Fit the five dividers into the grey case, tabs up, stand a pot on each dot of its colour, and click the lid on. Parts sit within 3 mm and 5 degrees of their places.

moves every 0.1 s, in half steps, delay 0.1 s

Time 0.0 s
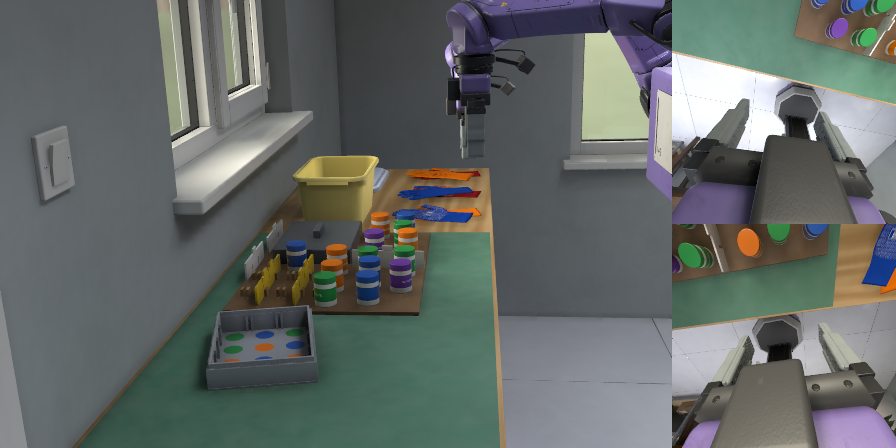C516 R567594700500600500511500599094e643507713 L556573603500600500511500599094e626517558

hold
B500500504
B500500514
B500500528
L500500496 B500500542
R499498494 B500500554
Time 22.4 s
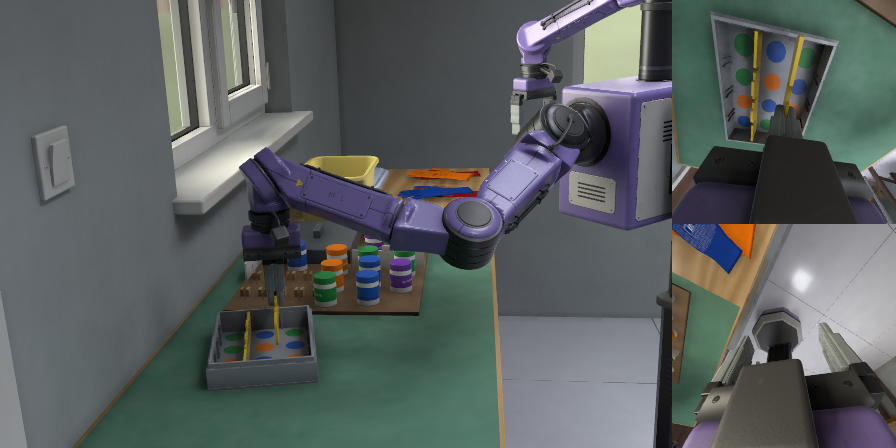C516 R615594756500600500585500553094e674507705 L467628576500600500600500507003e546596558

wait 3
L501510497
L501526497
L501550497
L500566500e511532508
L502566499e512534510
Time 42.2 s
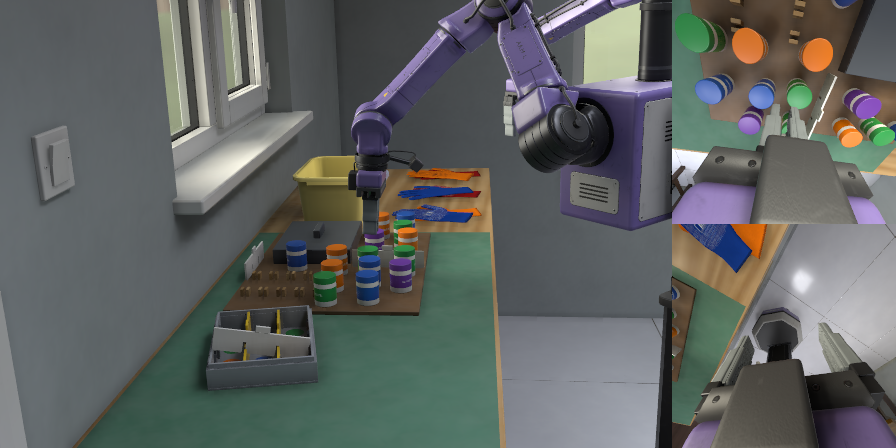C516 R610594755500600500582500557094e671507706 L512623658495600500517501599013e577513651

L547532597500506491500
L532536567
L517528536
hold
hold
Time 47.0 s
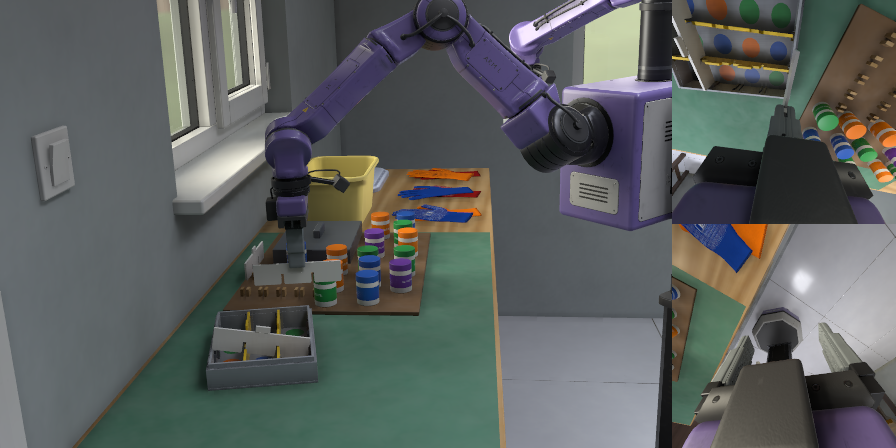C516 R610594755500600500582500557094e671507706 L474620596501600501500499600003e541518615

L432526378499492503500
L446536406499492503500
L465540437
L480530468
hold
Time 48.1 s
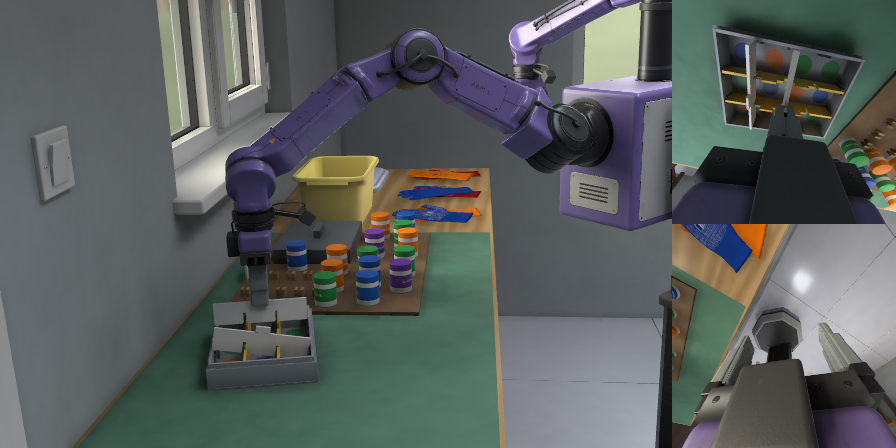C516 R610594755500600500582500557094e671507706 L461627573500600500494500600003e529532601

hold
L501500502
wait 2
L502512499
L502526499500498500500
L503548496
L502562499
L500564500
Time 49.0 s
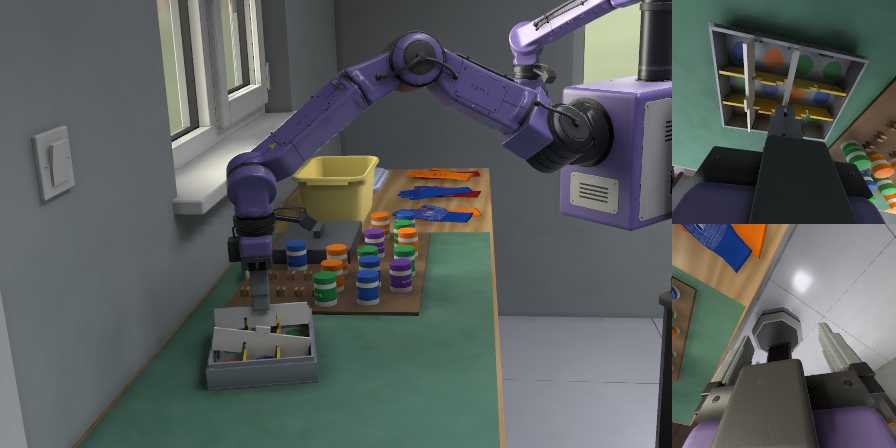C516 R610594755500600500582500557094e671507706 L461630573500600500493500600003e528533600

L500556500
L500544500
L500532500500500500510
L500520500
L500510500
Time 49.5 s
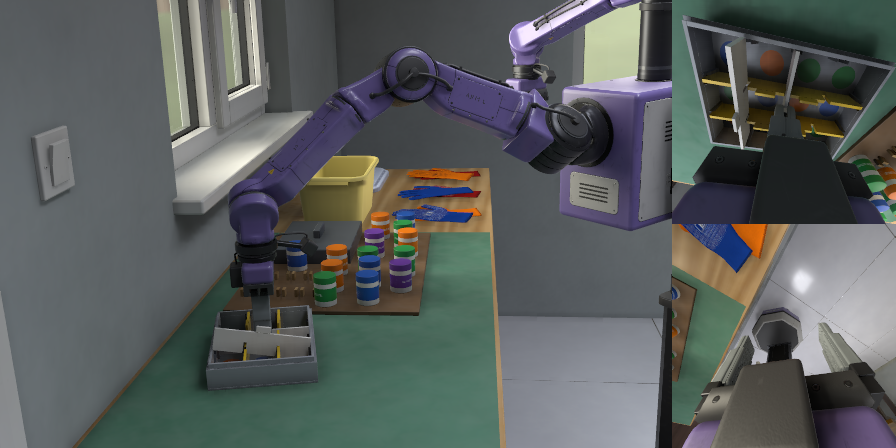C516 R610594755500600500582500557094e671507706 L461641572500600500493500600003e526539599

hold
hold
hold
L500500500
L503486501
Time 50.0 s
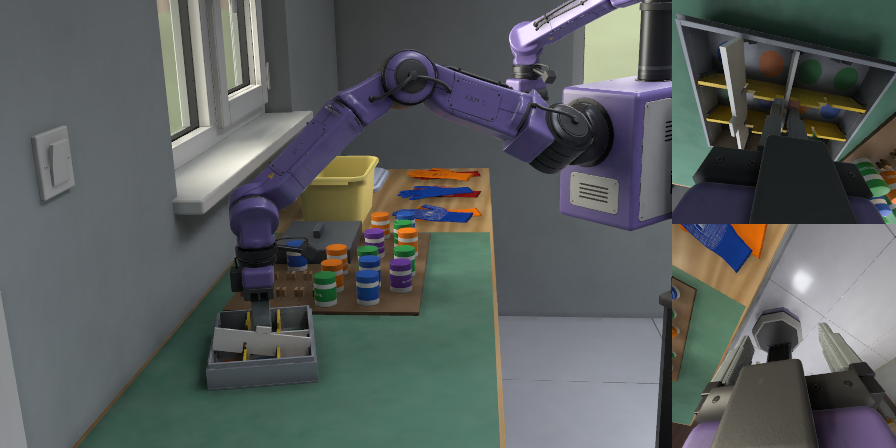C516 R610594755500600500582500557094e671507706 L461642572500600500493500600013e525540599

L503466501501500502500
L501434497500500504500
L501410488498500510500
L509416458496500520500
L515438430496500529500
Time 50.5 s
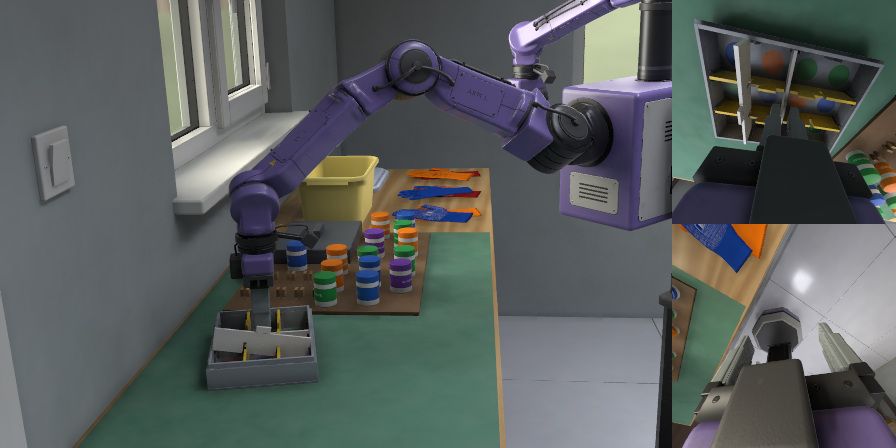C516 R610594755500600500582500557094e671507706 L461635572498600500493500600013e528535600

L518470422496500529500
L516492432496502524500e524474475
L510504457e513488485
hold
hold
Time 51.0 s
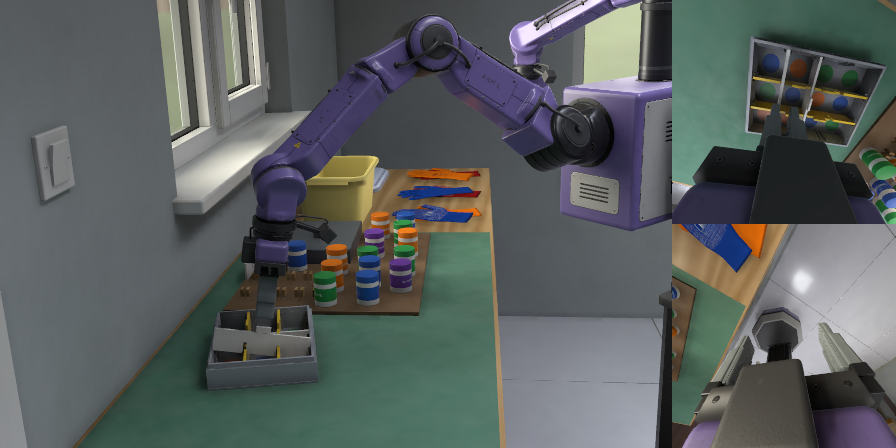C516 R610593755500600500582500557094e671507706 L464628560482598498494501600013e534526596

hold
hold
hold
hold
hold
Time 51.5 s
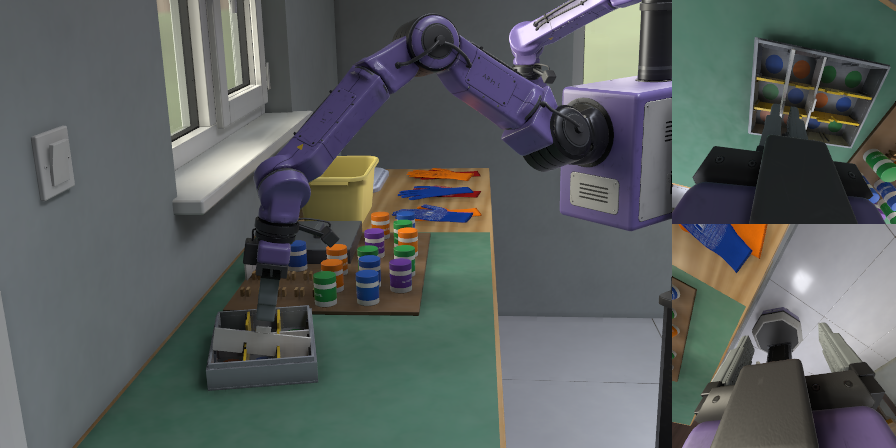C516 R610594755500600500582500557094e671507706 L464628559481598497494501600013e534526595

L495510498
L491522495501498502500
L490538494
L491546495
L495544498
L497536499
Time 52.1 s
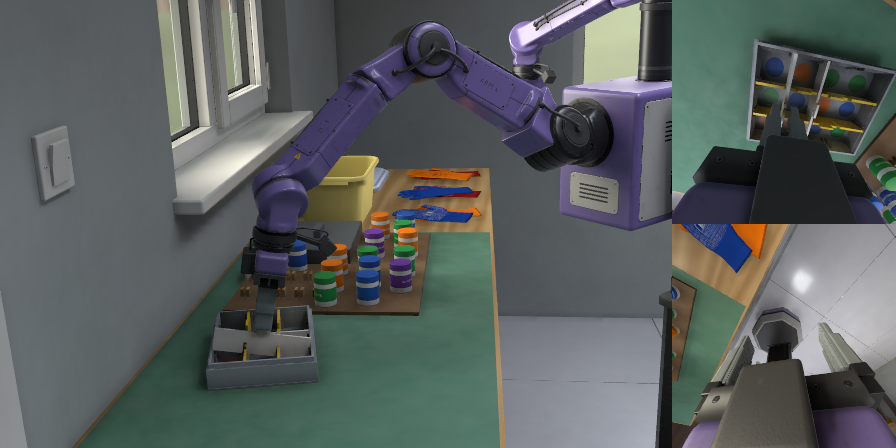C516 R610594755500600500582500557094e671507706 L463633559481598498493501600013e532529594

L500522500
hold
hold
L500502500500500500487
hold
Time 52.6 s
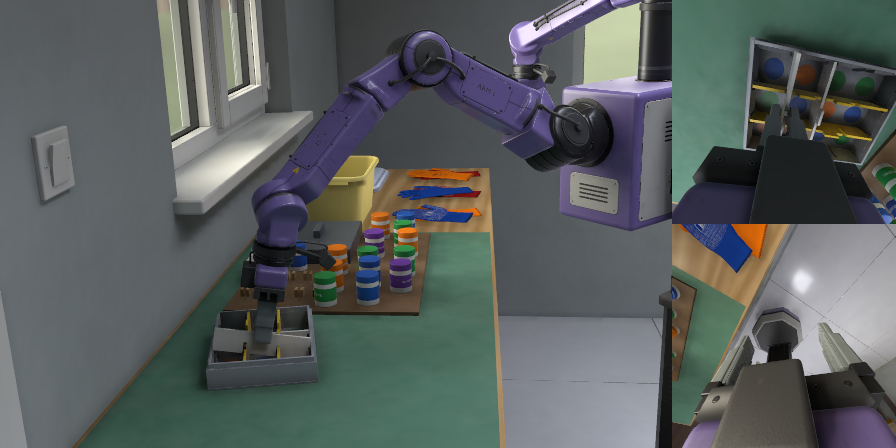C516 R610594755500600500582500557094e671507706 L462637559480598498493501600013e531532593

L500500500
hold
hold
L502494499
L502488499
L502480499
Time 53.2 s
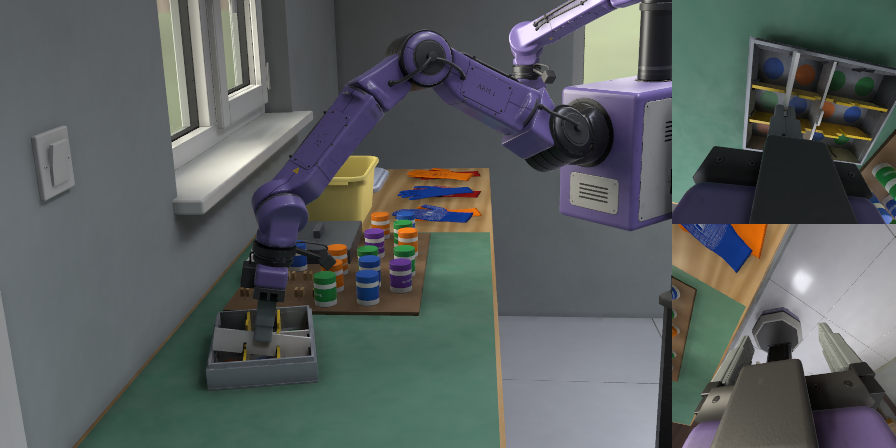C516 R610594755500600500582500557094e671507706 L462637559480598498493501600003e531532593

L500472500
L498470501502500495500
L498474501503500488500
L496480502503500479500
L497488499503500474500
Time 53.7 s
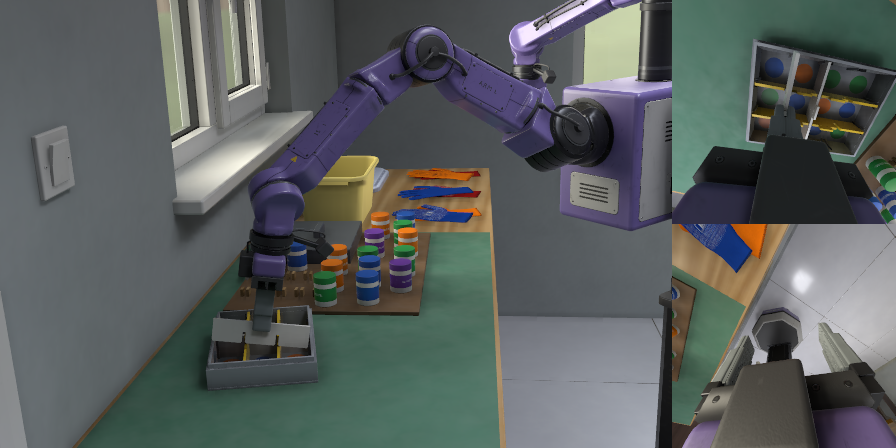C516 R610594755500600500582500557094e671507706 L462632559484599499493500600003e532530593

L497492499503500479500
hold
hold
hold
hold
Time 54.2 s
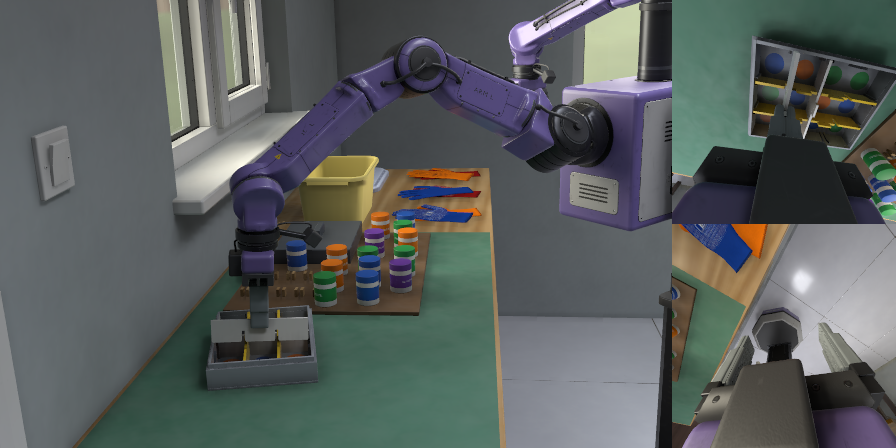C516 R610594755500600500582500557094e671507706 L462631559495600500493500600003e529534593

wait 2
L500506500
L501510502
L501514502
L503514501
L504510500
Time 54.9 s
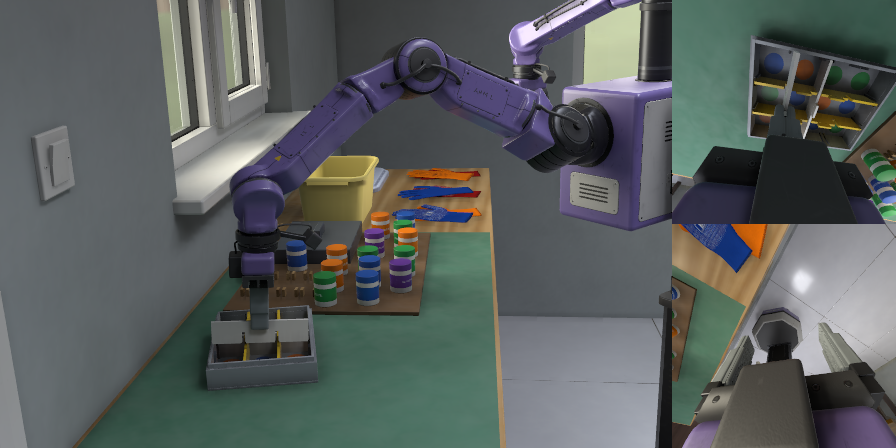C516 R610594755500600500582500557094e671507706 L462632559495600500493500600003e529535593

L507506501499500498500
L504506500498500496500
L503510501499500494500
L500520500500500491500
L499530498500500491500
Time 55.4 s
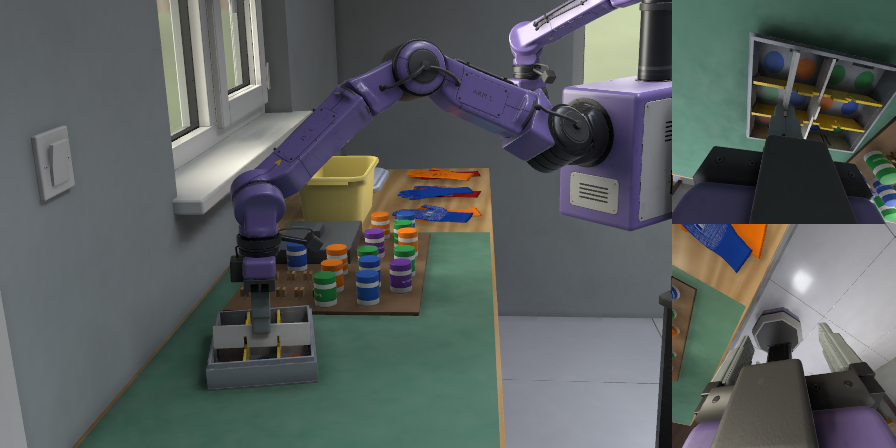C516 R610594755500600500582500557094e671507706 L462634559496600499493500600003e528536593

L499538498501500493500
L499542498
L500540500
L500534500500500500510
L500522500
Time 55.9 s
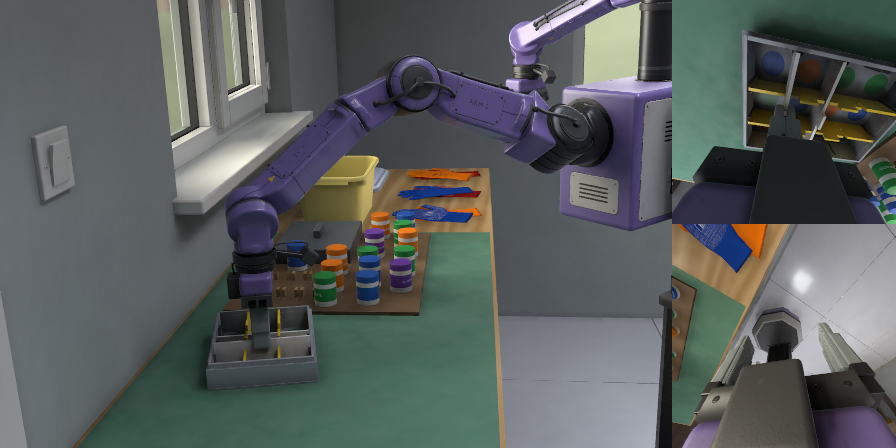C516 R610594755500600500582500557094e671507706 L462641559500600500493500600003e526542591

L500512500
hold
L501498502
L501482502
L500460500
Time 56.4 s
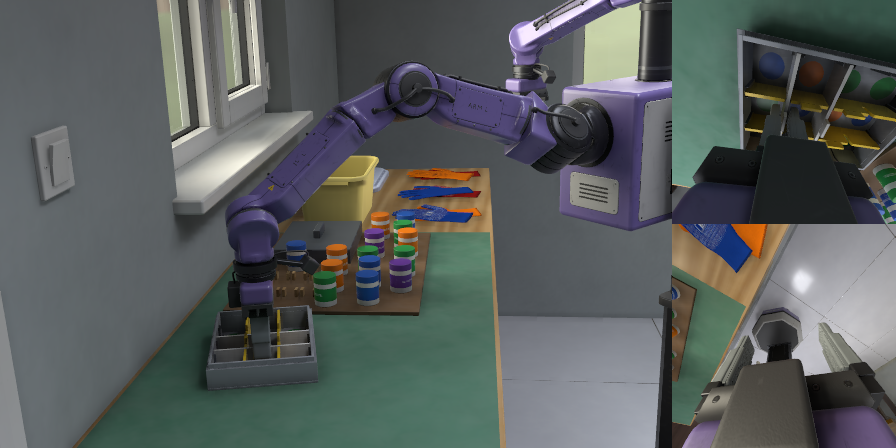C516 R610594755500600500582500557094e671507706 L462644559500600500493500600013e525544591

L500422500
L499392507500504500500
L498392541498518501500
L497410581494534501518
L493442614491544500500
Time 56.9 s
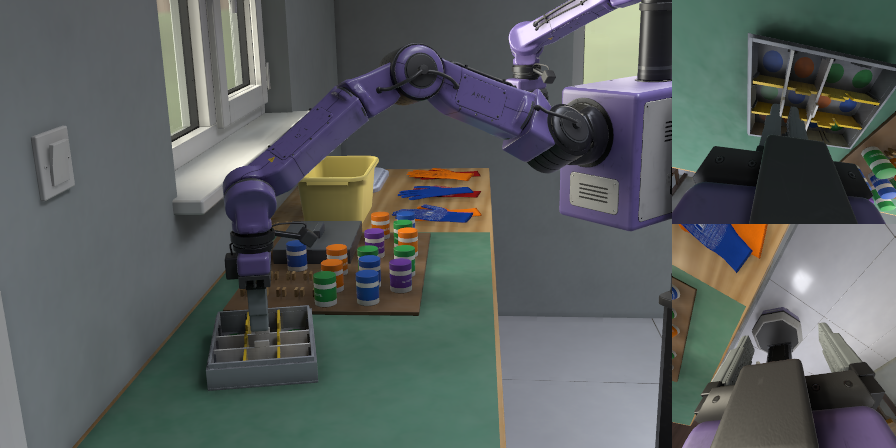C516 R610594755500600500582500557094e671507706 L462630560500600500495500600013e528536594

L490466631491550500500
L489484634491552500500
L490494631491554500500
L490498627492554502500
L491498624492554502500e513488567
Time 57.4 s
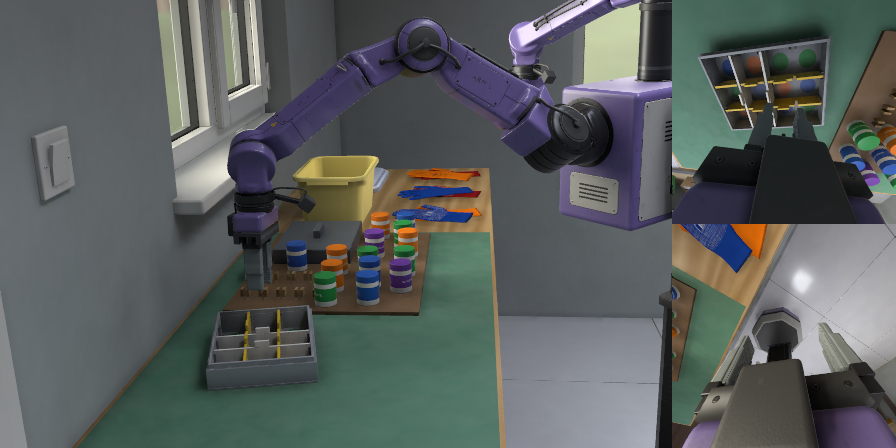C516 R610594755500600500582500557094e671507706 L460622584498600494527506596031e532527607

L490498622493554503500
L490500621491554504500
L489500619492554506500
L490500618492554506500
L490500618495554507500
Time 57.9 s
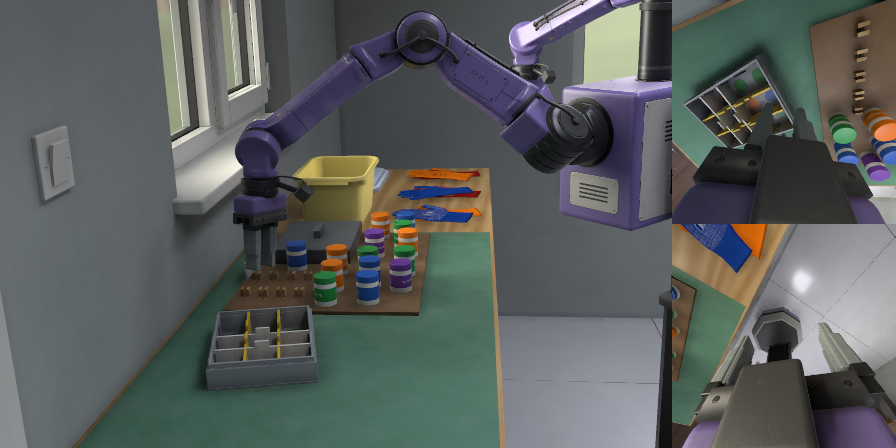C516 R610594755500600500582500557094e671507706 L458622607493599489559513580031e535525619

L490500618495554507500
L489498619495554507500
L487498620495554507500
L488500621497554508500
L489500623497554508500
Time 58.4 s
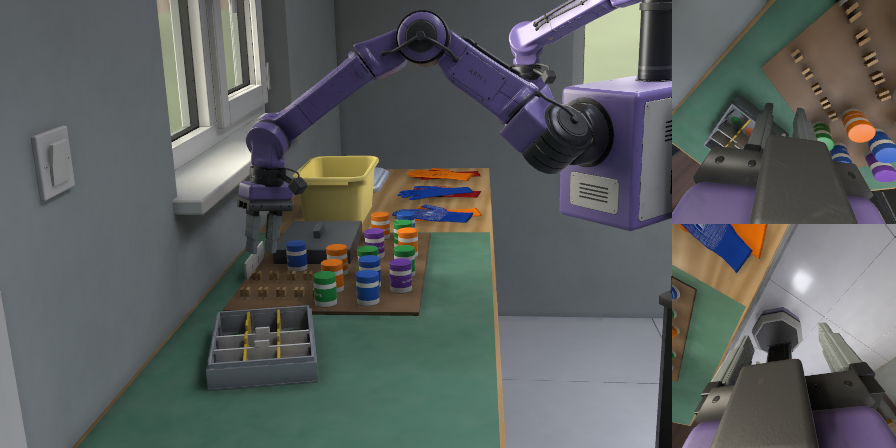C516 R610594755500600500582500557094e671507706 L456622630484598489583519553031e537526628

L490500625497554508500
L489498628498554510500
L489500632498552510500
L488502635500552509500
L488508639500552509500
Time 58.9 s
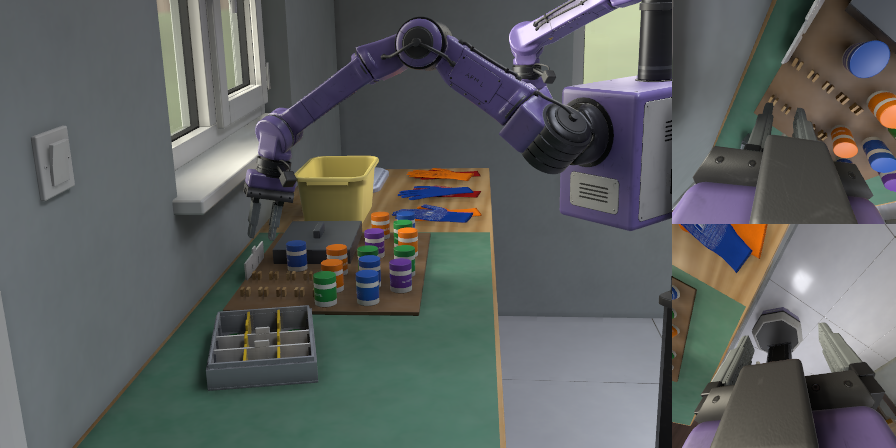C516 R610594755500600500582500557094e671507706 L454622654476597494595525520031e538529635

L489512639500550509500
L491520615502542508500
L494524585501532506500
L497522548
hold
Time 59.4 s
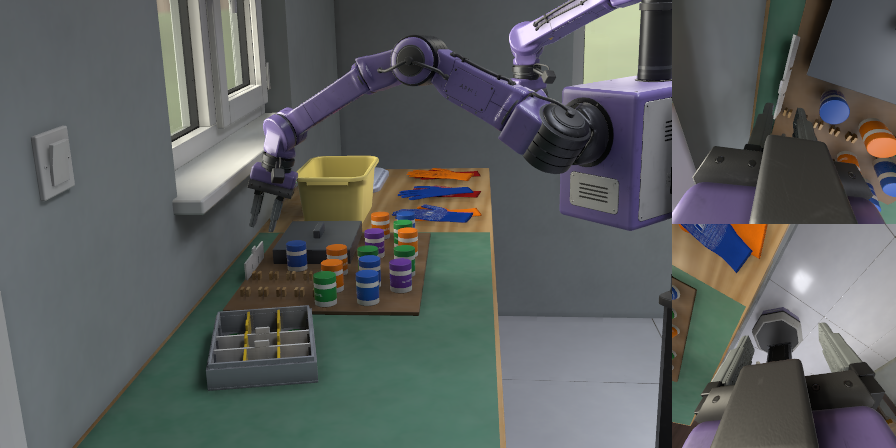C516 R610594755500600500582500557094e671507706 L452625679471596502595530490031e536537642

hold
hold
hold
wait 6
L496512497
L492528497
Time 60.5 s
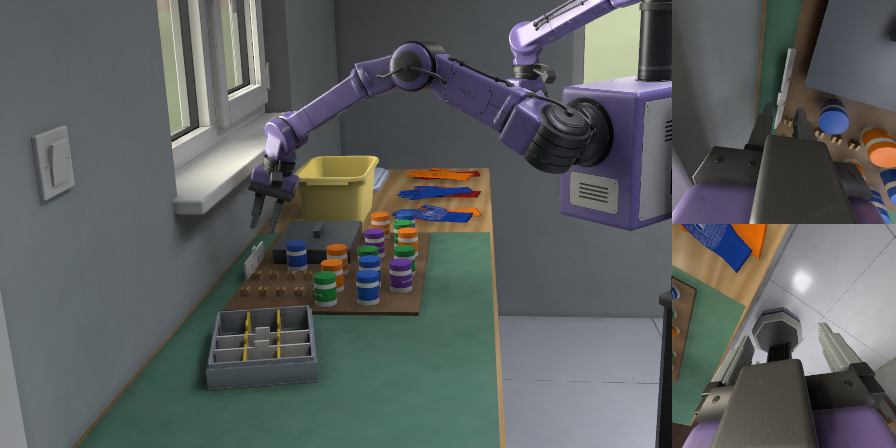C516 R610594755500600500582500557094e671507706 L452627681470595504594531486031e536539643

L484552499
L478570500503500501500
L477570502
L480560501
L486544503
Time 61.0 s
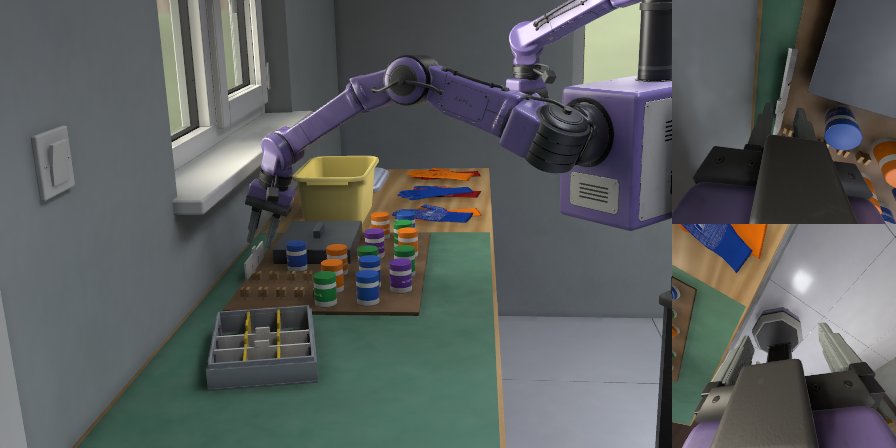C516 R610594755500600500582500557094e671507706 L449636681470595504594531487031e533546644

L491532500
L494520501
hold
hold
L500500500
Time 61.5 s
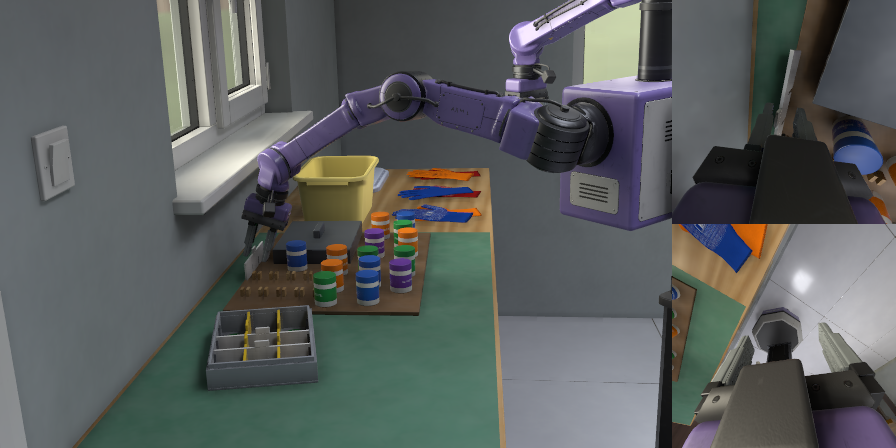C516 R610594755500600500582500557094e671507706 L447642682470595505594531487031e531553644

hold
L502498499500500500469
hold
L500500500
hold
L503492501
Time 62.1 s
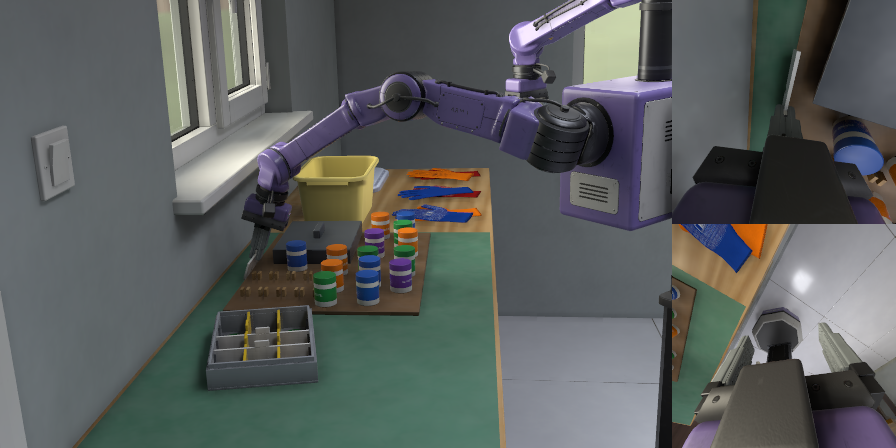C516 R610594755500600500582500557094e671507706 L447642682469595505594531487003e531553644

L508476498
L517450494500496500500
L527420487499488498500e530426501
L532404469498476496500
L528406444498464492500
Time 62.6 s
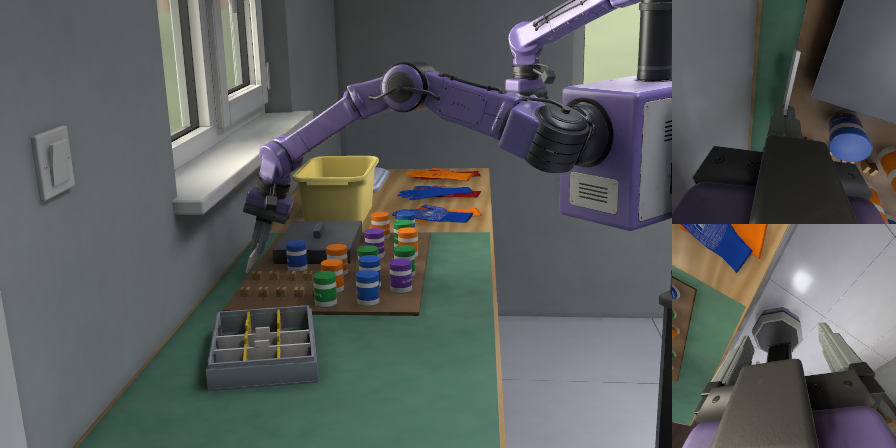C516 R610594755500600500582500557094e671507706 L449637681469595504594531488003e533547644

L523424420500456491500
L516446404499452489500
L512466396501450488500
L511480395501448488500
L511488395502448490500
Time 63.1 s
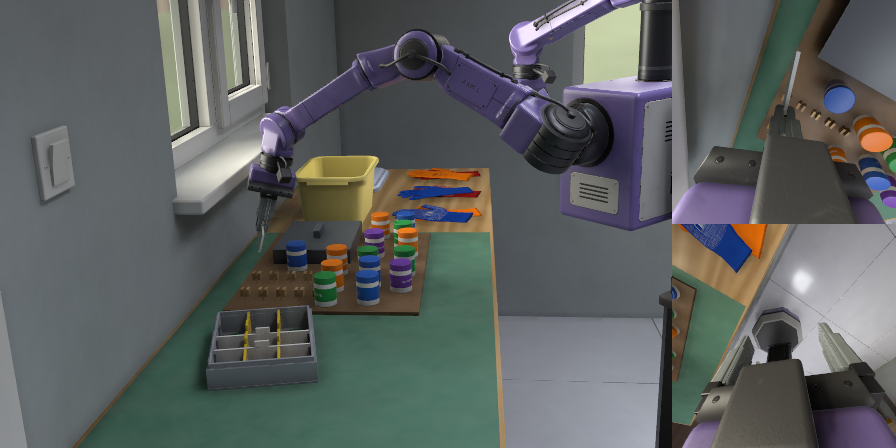C516 R610594755500600500582500557094e671507706 L453623667474597497595526514003e537533640

L510494397502448490500
L511496399503448492500
L510500402503448492500
L511500404503448492500
L510500406505448491500
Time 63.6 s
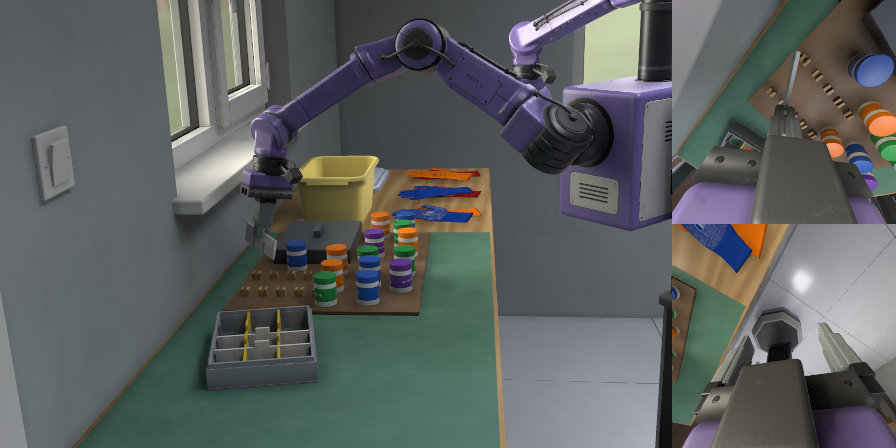C516 R610594755500600500582500557094e671507706 L455621647482598491586520547003e537529634

L512500405505448493500
L510500406505448493500
L510500406505450493500
L510500406506450495500
L510500406506450495500
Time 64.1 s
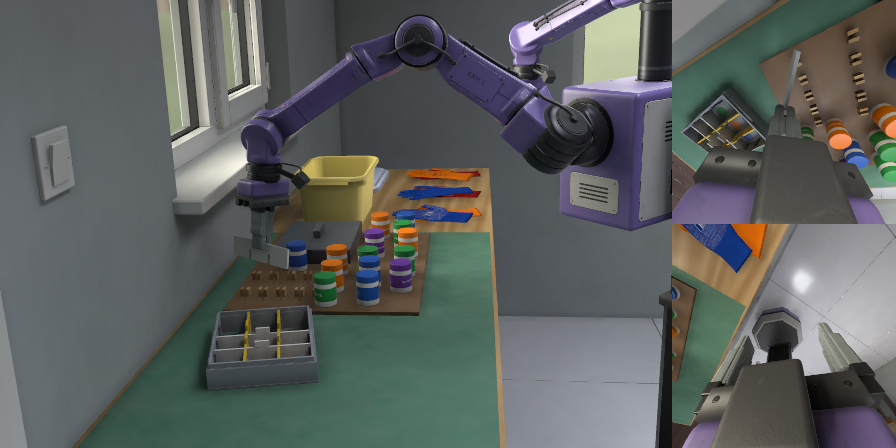C516 R610594755500600500582500557094e671507706 L457621629491599490566514574003e536527628

L510500406506448495500e492500466
L509500404509448496500e489502463
L508500403509448496500
L509504400507450497500
L510506397508450498500
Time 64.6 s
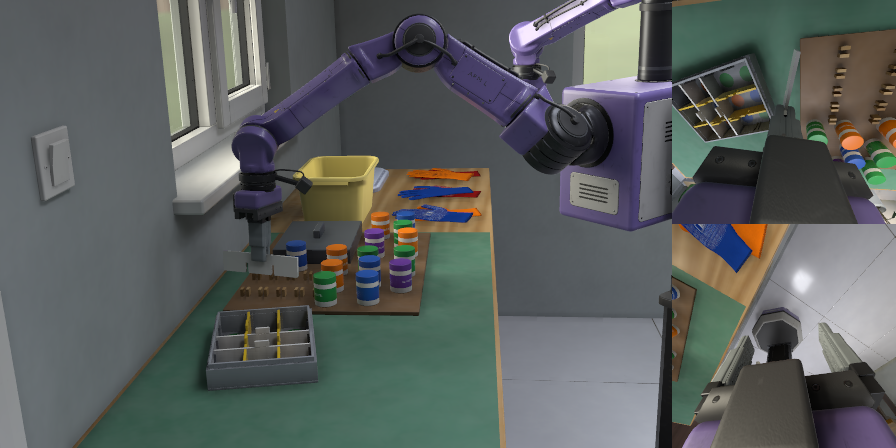C516 R610594755500600500582500557094e671507706 L458621611497600493537508593003e534527620

L509512395508450498500
L510522393508450498500
L507530405506454499500
L507538428504462500500
L503534456503474501500
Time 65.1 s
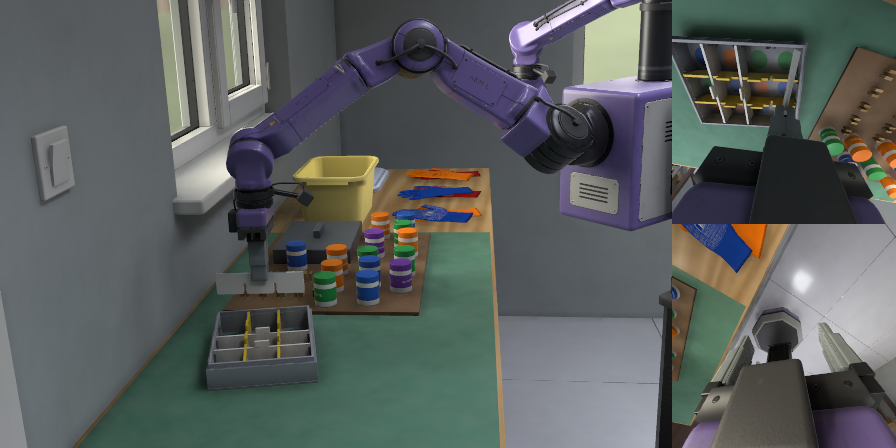C516 R610594755500600500582500557094e671507706 L460624591500600498504502600003e531529610

L503522479
hold
L501502497
hold
hold
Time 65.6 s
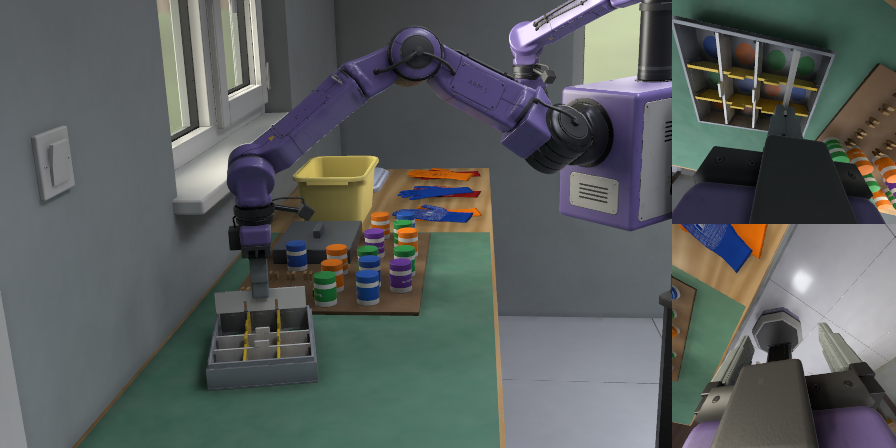C516 R610594755500600500582500557094e671507706 L460628585500600499493501600003e529531607

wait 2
L502514504501500506500
L501528506501500511500
L503532505501500511500
L502526504
L503516501
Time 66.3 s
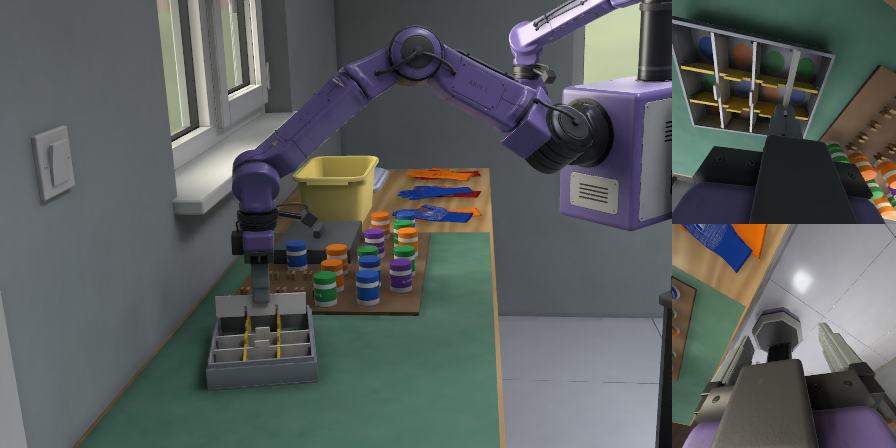C516 R610594755500600500582500557094e671507706 L460632586496600500493500600003e529531607

L507510501
L504508500501500497500
L503510501501500493500
L498520501500500491500
L497530499500500491500
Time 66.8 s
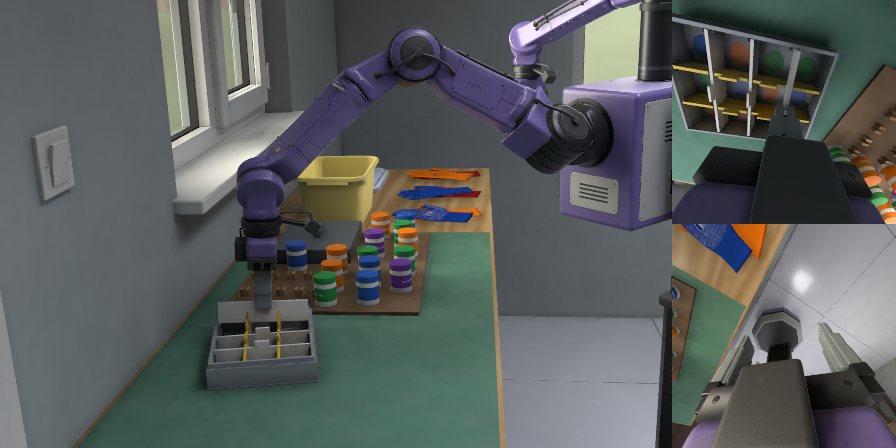C516 R610594755500600500582500557094e671507706 L461634586496600500493500600003e529532607

L497538499
L497540499
L499540498
L500534500500500500510
L500524500
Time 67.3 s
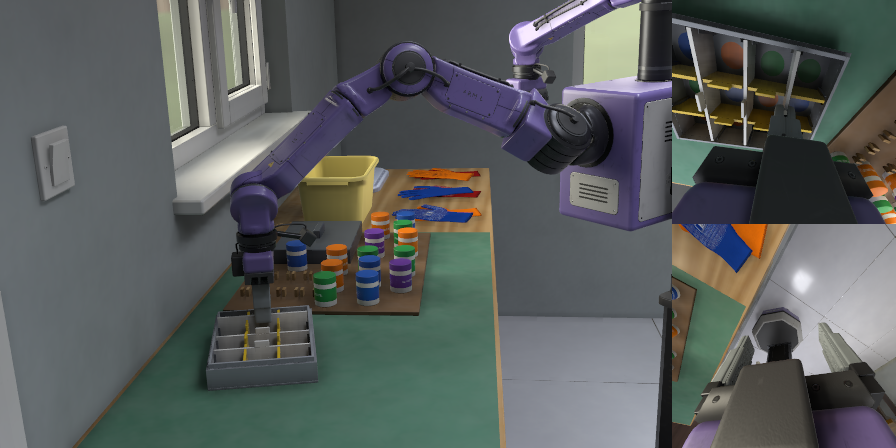C516 R610594755500600500582500557094e671507706 L460641586500600500493500600003e526538606

hold
hold
L500498500
L502482499
L502460499
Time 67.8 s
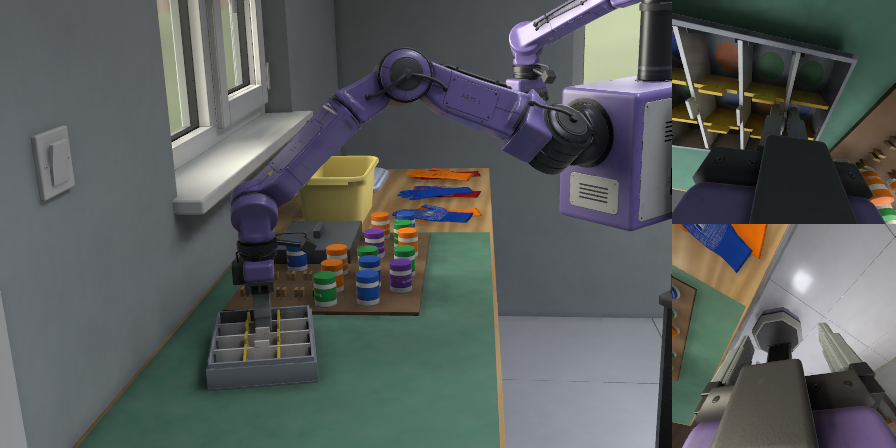C516 R610594755500600500582500557094e671507706 L460644586500600500493500600013e525540606

L501424502
L503394507501502502500
L520392537501508502500
L539408572501514502500
L555440604501520502500
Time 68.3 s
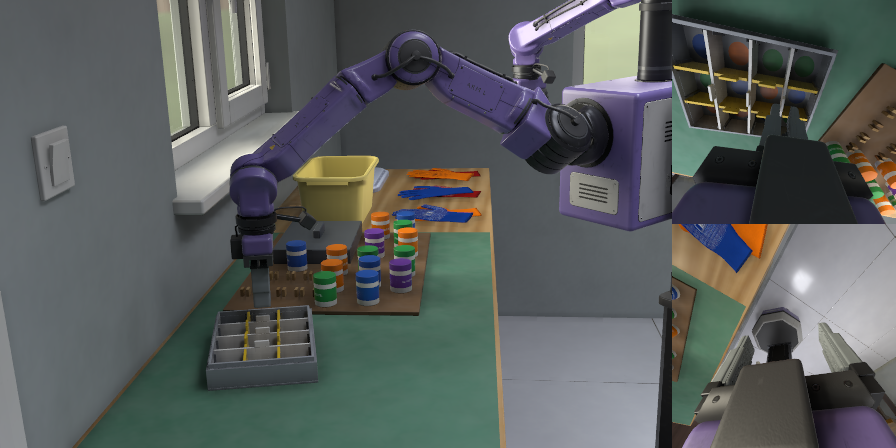C516 R610594755500600500582500557094e671507706 L461630587499600500494500600013e530531607

L566464626499524503540e562434572
L570482635499526503540e561446575
L572492639499528503536e560454573
L572498640501530502500e561462566
L573500642502530504500
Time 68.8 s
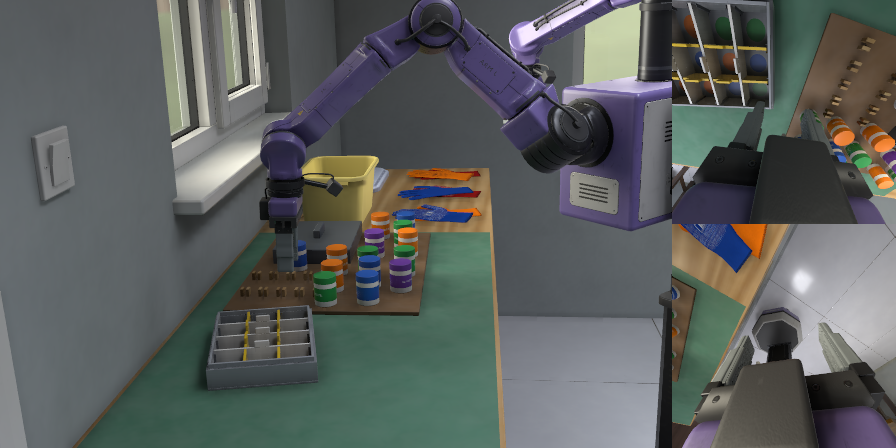C516 R610594755500600500582500557094e671507706 L471622607497600500507500600054e541518620

L573500642502530504500
L574500640502532504500
L572500640502532504500
L572500640502534504500
L572500640502534504500
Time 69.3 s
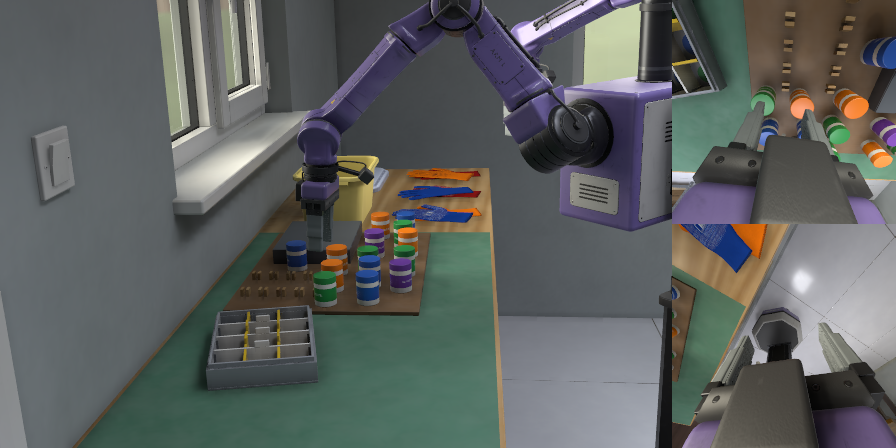C516 R610594755500600500582500557094e671507706 L486622637494600502529500596054e553513631

L572500640504534503500
L572500640504532503500
L572500640504532503500
L572500640504532503500e549504550
L572500640504532503500
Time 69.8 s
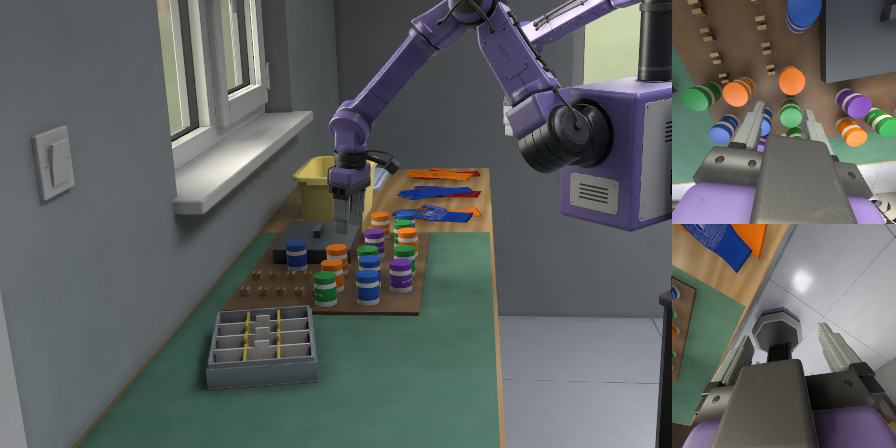C516 R610594755500600500582500557094e671507706 L500622664492600504550500587054e564511640

L573500642504532503500
L573500642504532503500
L575500641504532503500
L572498640504530503500
L572502640505530502500
